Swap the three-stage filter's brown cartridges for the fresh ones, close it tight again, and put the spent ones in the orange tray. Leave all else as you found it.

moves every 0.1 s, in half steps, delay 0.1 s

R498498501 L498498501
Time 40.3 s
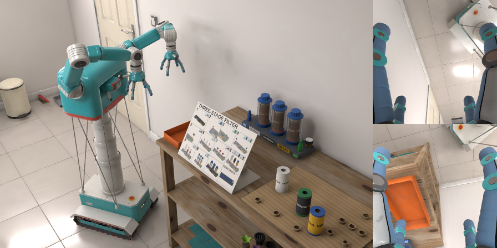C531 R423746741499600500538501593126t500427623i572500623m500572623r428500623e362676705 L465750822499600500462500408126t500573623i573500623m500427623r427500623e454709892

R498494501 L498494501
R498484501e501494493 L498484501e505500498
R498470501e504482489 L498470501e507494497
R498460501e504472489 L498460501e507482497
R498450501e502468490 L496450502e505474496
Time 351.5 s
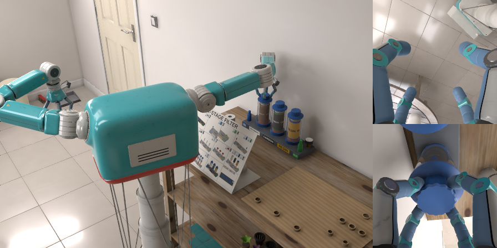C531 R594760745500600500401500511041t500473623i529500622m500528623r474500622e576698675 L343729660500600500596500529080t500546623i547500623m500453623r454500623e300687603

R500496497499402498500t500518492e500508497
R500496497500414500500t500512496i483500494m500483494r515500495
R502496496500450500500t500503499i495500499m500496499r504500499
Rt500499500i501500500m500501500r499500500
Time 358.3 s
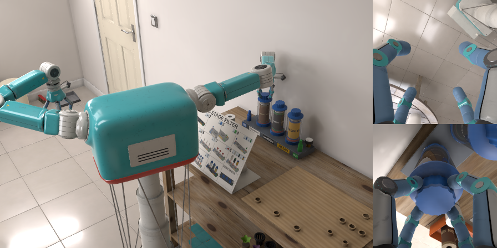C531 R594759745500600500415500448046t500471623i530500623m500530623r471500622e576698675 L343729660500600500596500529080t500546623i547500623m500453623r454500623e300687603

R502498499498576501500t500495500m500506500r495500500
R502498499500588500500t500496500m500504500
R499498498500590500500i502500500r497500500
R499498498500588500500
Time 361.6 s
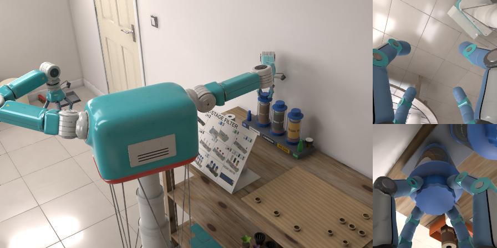C531 R594759745500600500414500448046t500471622i530500623m500530623r471500623e576698675 L343729660500600500596500529080t500546623i547500623m500453623r454500623e300687603

R502498499500574500500t500495500i504500500m500504500r495500500
R500498500500588500500m500505500r494500500
R500498500500588500500t500497501i504500501
R500496500500588500500t500498501r497500500e500504503
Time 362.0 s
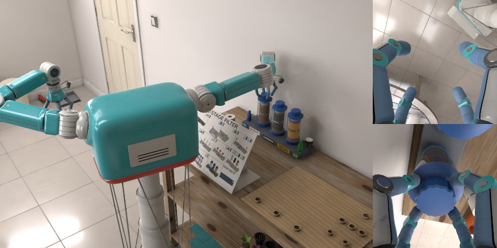C531 R594759745500600500400500505055t500466622i534500623m500534623r465500623e576698675 L343729660500600500596500529080t500546623i547500623m500453623r454500623e300687603

R499496498500590500500
R500498497501588502500
R502498499501588502500t500499500
R500498500500588500500
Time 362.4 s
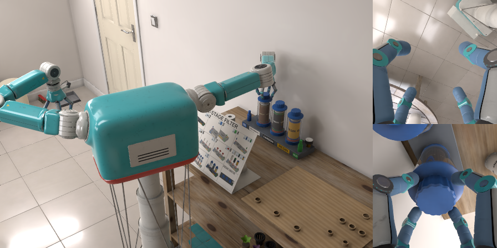C531 R594759745500600500425500566057t500465623i535500623m500535623r464500623e576697675 L343729660500600500596500529080t500546623i547500623m500453623r454500623e300687603

R500498500500584500500t500504500i496500500m500497500r504500500
R502498499500552500500i495500500m500496500
R500498497500518500500t500505500i495500500m500496500r504500500
R500498497500500500500t500505500i495500500m500496500r504500500
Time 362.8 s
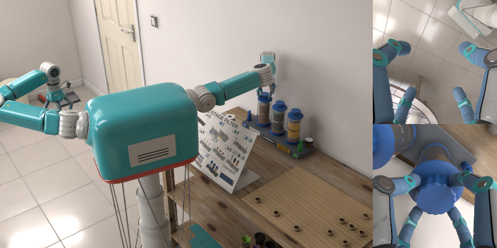C531 R594759745500600500457500591050t500469623i532500623m500532623r468500623e576697675 L343729660500600500596500529080t500546623i547500623m500453623r454500623e300687603

R499498498500492500500t500505500i495500500m500496500r504500500
R500498500500472500500t500503500i499500500m500496500r504500500
R502498499500448500500t500506498i490500497m500492498r508500498
R502498499500426500500t500519492i473500487m500475489r525500489
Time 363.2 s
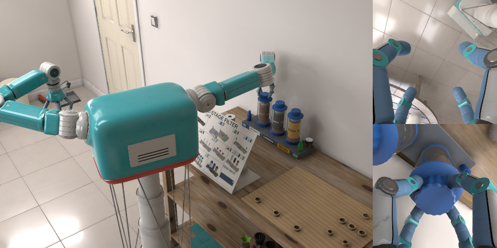C531 R594759745500600500439500580044t500472623i530500623m500529623r472500623e576697675 L343729660500600500596500529080t500546623i547500623m500453623r454500623e300687603

R502496499500412500500t500528485i461500476m500463478r536500478
R500496500500406500500t500525487i465500480m500467481r532500482
R500496500500404500500t500522489i468500483m500470484r529500485e500510497
R502494499500402500500t500520490i470500484m500472485r527500486
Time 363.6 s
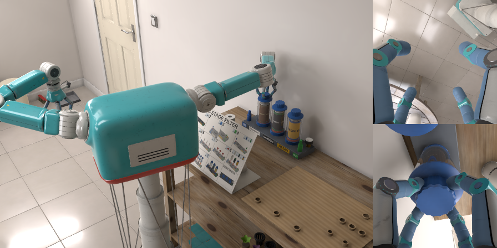C531 R594759745500600500403500522041t500474622i528500622m500528622r473500622e576698675 L343729660500600500596500529080t500546623i547500623m500453623r454500623e300687603

R502496499500404500500t500520491i471500486m500473487r526500487
R502496499502404499500t500519491
R502496499502410499500t500515494i478500491m500479492r520500492
R502496499500442500500t500505498i492500498m500492498r507500498
